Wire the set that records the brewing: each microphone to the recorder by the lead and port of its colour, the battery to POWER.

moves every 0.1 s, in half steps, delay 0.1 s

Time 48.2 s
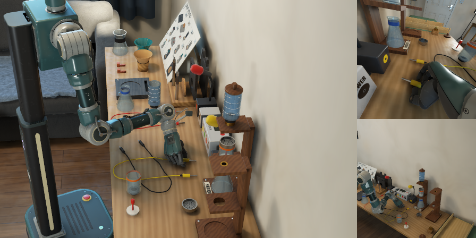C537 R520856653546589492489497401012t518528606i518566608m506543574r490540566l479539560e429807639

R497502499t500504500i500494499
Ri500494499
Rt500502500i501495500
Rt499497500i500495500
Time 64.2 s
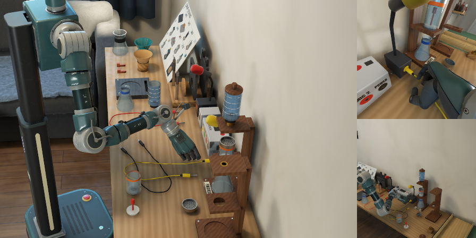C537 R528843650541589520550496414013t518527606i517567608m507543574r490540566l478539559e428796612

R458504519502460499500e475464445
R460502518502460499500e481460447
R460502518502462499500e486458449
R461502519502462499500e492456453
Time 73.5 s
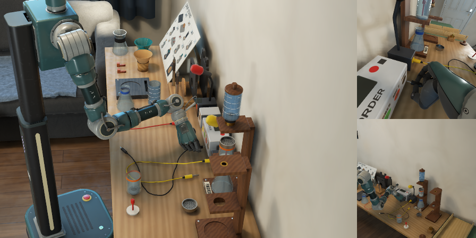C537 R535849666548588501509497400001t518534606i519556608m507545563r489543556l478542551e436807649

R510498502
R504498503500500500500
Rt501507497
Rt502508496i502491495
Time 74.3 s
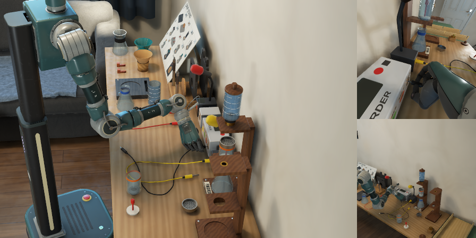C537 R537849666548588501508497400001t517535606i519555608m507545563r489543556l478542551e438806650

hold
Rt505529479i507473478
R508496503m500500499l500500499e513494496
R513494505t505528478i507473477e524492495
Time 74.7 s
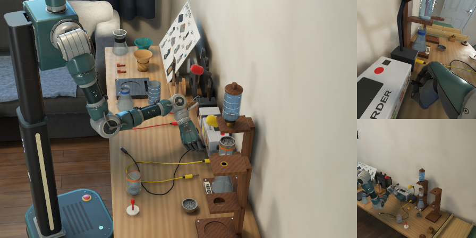C537 R537849666548588501509497400000t518536606i519556608m507545564r489543556l478542552e438806651

R521494505
R523494506
R528492506
R530494507
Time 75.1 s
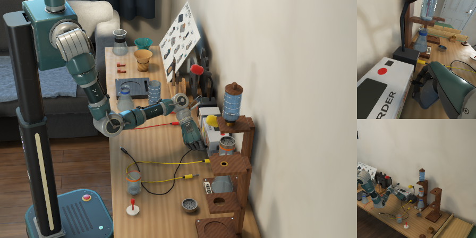C537 R539848667547588501508496400000t516537605i518557608m507545563r489543556l478542551e442805650

R525496505
hold
hold
R513496503t507526480
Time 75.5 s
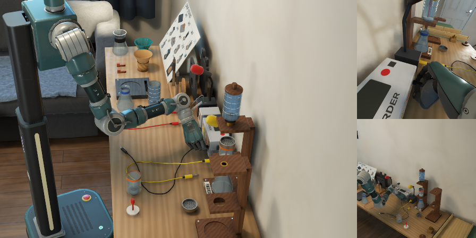C537 R541848667547588501508496400000t514537605i518557608m507545563r489543556l478542551e443804651

R507496501
R502498499
R496498497
hold
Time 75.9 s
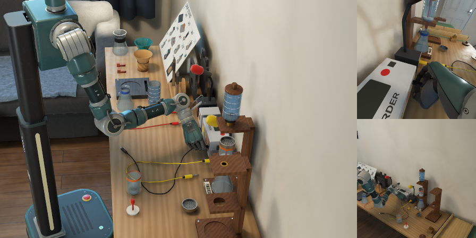C537 R541848667548588501508497400000t515537605i518557608m507545563r489543556l478542551e442805651

R497498499
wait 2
Rt503515491i503483490
Rt499500500i500499500
Rt500499500i500501500
Rt500499500i499502500
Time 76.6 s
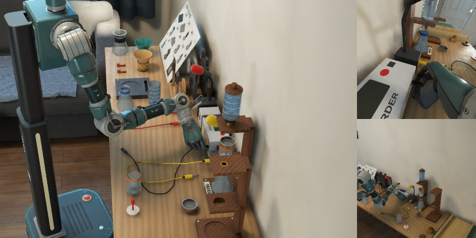C537 R540848667548588501508497400000t515536606i519557608m507545563r489543556l478542551e442805650

Rt500498499i499502499
Rt500497499i500502499
Rt501492500i499508499m500499504r500498503l500499503
Rt502490502m500499506r501497504
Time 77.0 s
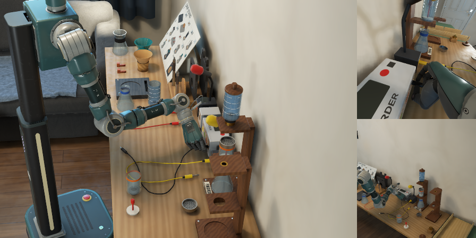C537 R540848666548588501508497400005t515533605i518560608m507545563r489543556l478542551e442805650

Rt502494501i499505500m500500507r501498507l501498506
Rt502499500m500500506l501499504
R496492500t501502500m500500505r500500504l500500503
R491482500m499499504l500500502
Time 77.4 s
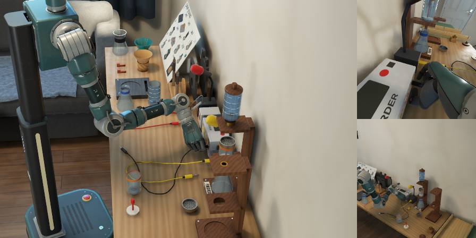C537 R540848666548588501508497400014t517526606i517567608m507544571r490540563l478540557e442805650

R479474484r500500502
R461476461500502500500r500500502
R446486435500504500500l501500501e454506443
R439500421500504500500e444502432
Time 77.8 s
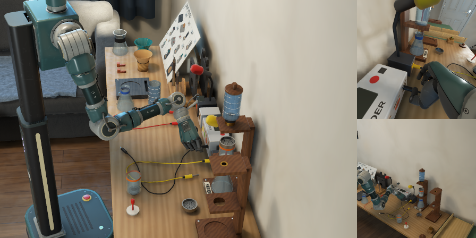C537 R535844661548588501507497400013t518527606i517567608m506543574r490540566l478540558e438806646

R435510414498506501500l500500501e438498433
R436514411499506503500l500499501e435494436
R438512415501506502500e436490438
R441510422500504500500e439486445
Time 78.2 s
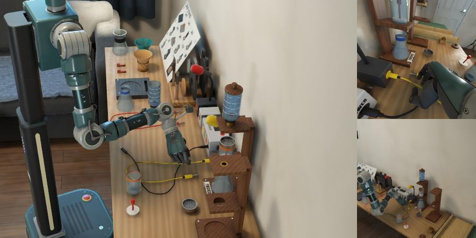C537 R521846642547588499504497400012t518527606i517567608m506543574r490540566l479539559e425806632

R453508436498504501500e452486457
R468506458
R482502478
hold
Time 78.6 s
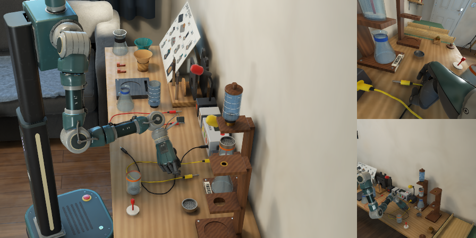C537 R513848629546589498501497400012t518527606i517567608m506543574r490540566l479539560e414803623

hold
hold
hold
R504504500500496500500
R513508498500492500500
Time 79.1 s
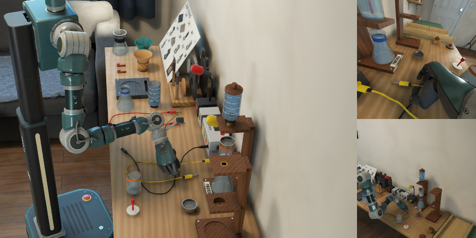C537 R512848629546589497501496400012t518527606i517567608m506543574r490540566l479539560e413803622

R523514497500484500500
R530520498500478500500
R532524497500478500500
R530526497502480499500
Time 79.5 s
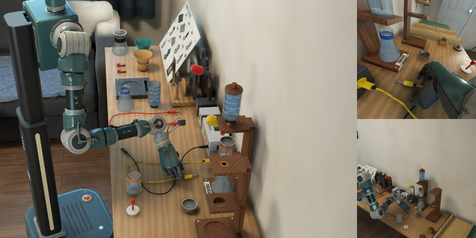C537 R517851629546589502512496401012t518527606i517567608m506543574r490540566l479539560e415802619

R519526497
R507522501499496498500
R499512503
R497504504500498500500
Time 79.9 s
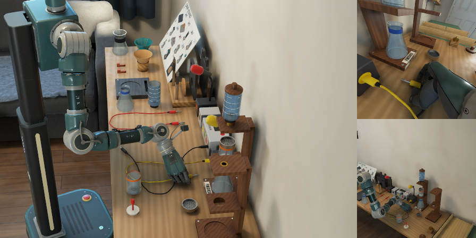C537 R522856628546588507521497402012t518527606i517567608m506543574r490540566l479539560e418801618

Re504496494
hold
Rt499498501m501501501
Rt499501501i500497500
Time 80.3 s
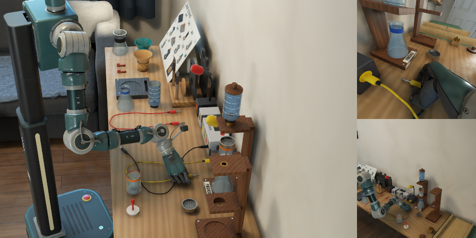C537 R522857628546588508522497403011t518528606i517567608m506543574r490540566l479539560e418800618

R498502501t500504501i501495500m500500501
hold
R497502499i501495500
Rt499502500i500495500
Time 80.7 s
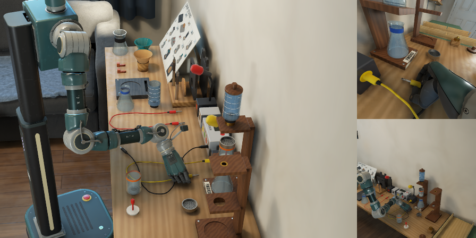C537 R522857629546588508522497403007t518531606i518563608m506543574r490540566l479539560e418800618

Rt499502500i500495500
Rt499497500i500495500
Rt499501499i500498498
Rt500507496i501493495m500500498r500500498l500501498
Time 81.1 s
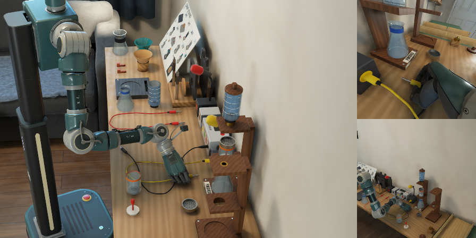C537 R522857628546588508522497403004t518532606i518558608m506543574r490540566l479539560e418800617

Rt501514494i503489493m500500497r500500497l501500497
R496498502t501515493i502488493m500500497
R498488501t501513495i502488494m500500497r500500497l501501497
R498478505t501512494i496489494m500500497r500500497l501500497
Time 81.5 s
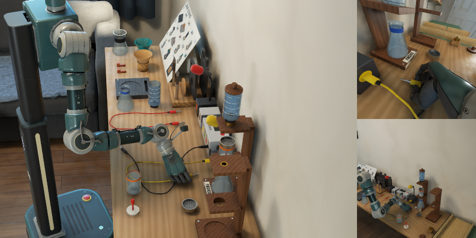C537 R522857628546588507522497403001t518533606i524557607m506543572r490540564l479539557e418800618

R497464526500502500500t503507497i493496498m500500497
R495456549500504500500t503506497m500500497r500500497l500500498
R496458573498504501500i501493497m500500497l500500498e519516535
R497468589499504503500m500500497r499500497e527518547
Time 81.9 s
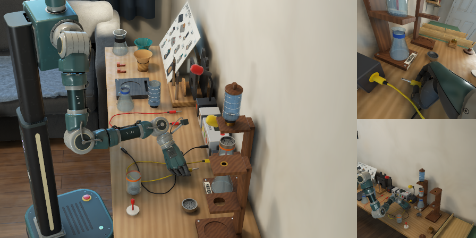C537 R522850633546589507520497402001t517534607i519557608m506543568r491540560l479539554e418801620

R496478596499506503500m500500497r499501498l500501498e527520560
R496484596499506503500e526520567
R494490597499506503500m500501498r500501499e526518570
R494492597r500501499l500501499e526514572
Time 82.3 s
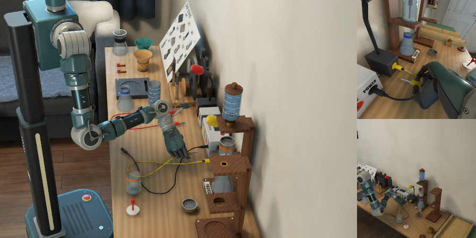C537 R521845653544590504517496402001t517534606i520557608m506543564r490541558l479540552e424806632

R495494598501504502500m500501499e525510573
R494498597501506502500e526506576
R494504597499506503500r500501499l500501500
R495508594499504503500
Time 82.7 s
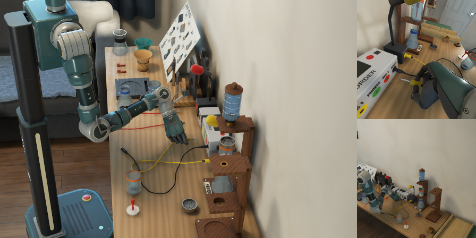C537 R520844674543590503513497401002t517534606i520557608m506544563r490541557l478541551e429808648

R499514588501504502500
R503518574501504502500
R511516546501502502500
R515512517
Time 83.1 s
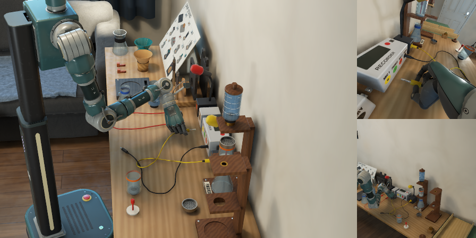C537 R520847692541591501510496401002t517534606i520557608m506545563r490542556l478542551e433807664

R510506502
hold
R498498501
hold
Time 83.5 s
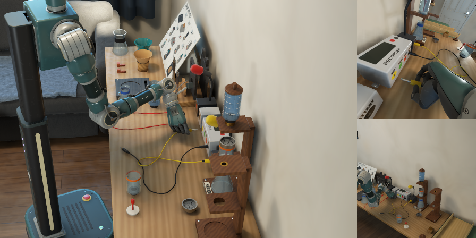C537 R522849694541591501510497401002t517534606i520557608m506545563r490542556l478542551e435806666

R500498500
R507498501499502498500
R514498502501504497500
R520498504501504497500
R521498503
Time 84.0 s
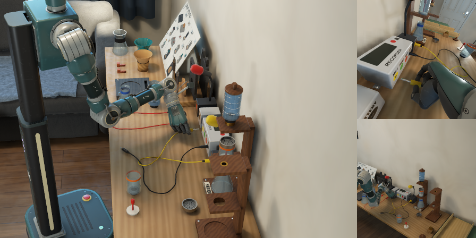C537 R524849695542591501508497400002t517534606i520557608m506545563r490542556l478542551e437806667

R517498503499502498500
R513498503
R511500504
R510498502
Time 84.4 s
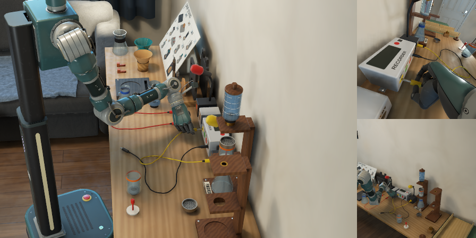C537 R528848695543590500507497400002t517534606i520557608m506545563r490542556l478542551e440805669

hold
hold
hold
Rt502510495i501489493r500501500
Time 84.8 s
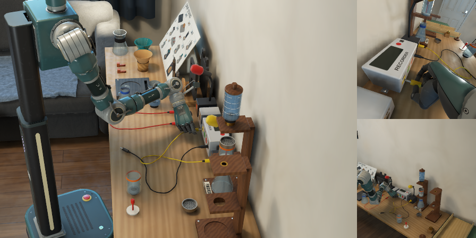C537 R530848695543590500507497400002t517534606i520557608m506545563r490542556l478542551e441804670

Rt503513493i502486491
Rt503514492
R498498501t503515492i503485491
R505498502t503518490i504483489
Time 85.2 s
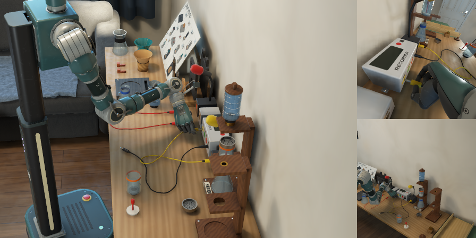C537 R530848695543590500507497400002t517534606i519557607m506545563r490543556l478542551e441804670

R513498505t503521488i504481487
R519496506t504523485i505478484e522492505
R523496506t505526483i506476482e525490505
R528496506t506528481i507474479e524488508
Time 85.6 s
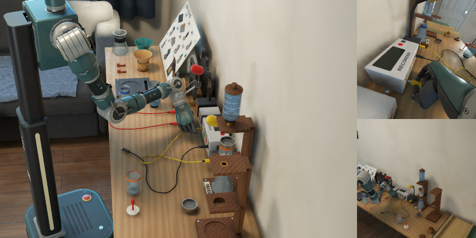C537 R532848696543590500507497400001t517534606i519557608m506545563r490543556l478542551e443803670

R526496507t506529480i507473478
R531496509t507528480i507473477
R533496508t507528480i507473478
R523498506
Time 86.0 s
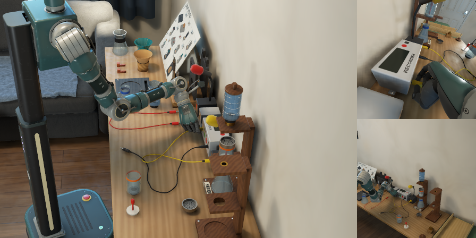C537 R536848697543590500506497400000t515536605i518558608m506545563r490543556l478542551e447802672

hold
hold
R512498501
R506498499
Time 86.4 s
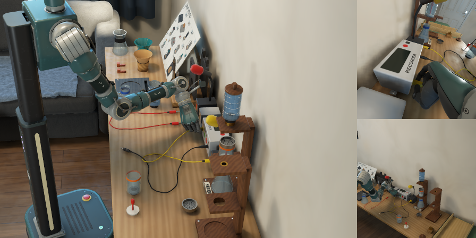C537 R536848697542591500506497400000t514537605i518558608m506545563r490543556l478542551e448801673

R504500498
R501500497
R501500497
R501500497
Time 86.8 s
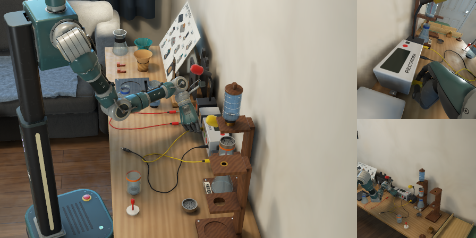C537 R536848697543590500507497400000t515536605i518558608m506545563r490543556l478542551e447802672

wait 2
Rt503515491i503484491
Rt499500500i500499500
Rt500499500i500501500
Rt500499500i499502500
Rt501498500i500502500
Rt501497500i500502500
Rt501494501i499505500m500499504r500499502l501498502
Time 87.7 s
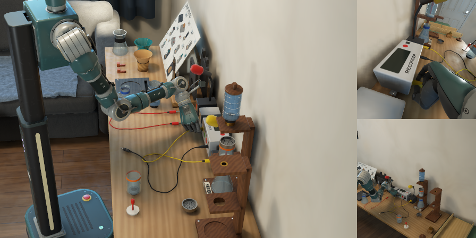C537 R536848697543590500507497400003t514534605i518560608m506545563r490543556l478542551e447802672

R497500499t502494501m500500506r500498506l500499503
Rt503494501m500500506r500499505l501498506
Rt502499500m500500506r500499503l500499504
R492498502t501501500m500500502r500500502
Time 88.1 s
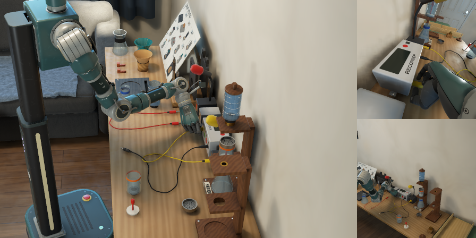C537 R536848696543590500507497400012t517527607i517565608m506544568r490541561l478541554e447802672

R481500498t500502500m500500503r500500502l500500502
R474500497m500500503r500500502
R472500498t500501500m500500503r500500502
R479498499r500500502l500500501
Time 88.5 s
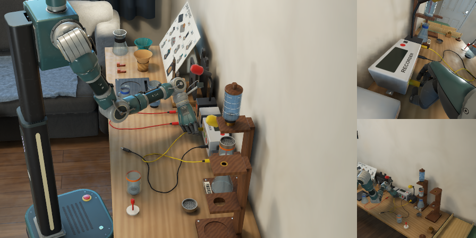C537 R533848696543590500507497400011t518528607i517566608m506544572r490541563l478540558e444803671

R488498499m500500501
Rr500499501
R498500501r500499501l501499501
hold
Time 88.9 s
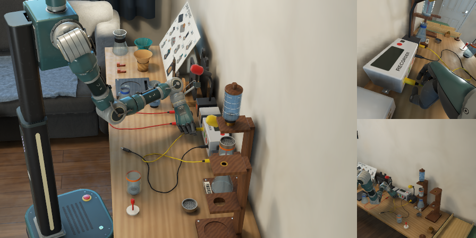C537 R531848695543590500507497400011t518529607i517566608m506544574r490540566l478539559e442804670

Rt500505500i501495500
hold
Ri501495500
Ri500494500
Ri500495500
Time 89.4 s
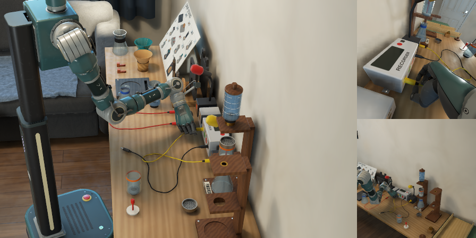C537 R531848695543590500507497400004t518533607i518561608m506544574r490540566l479539560e442804670

Rt500501500i501494500
Rt500497500i501494500
Ri501494499
Rt501508496i501492495m500500499r500500499l500500499
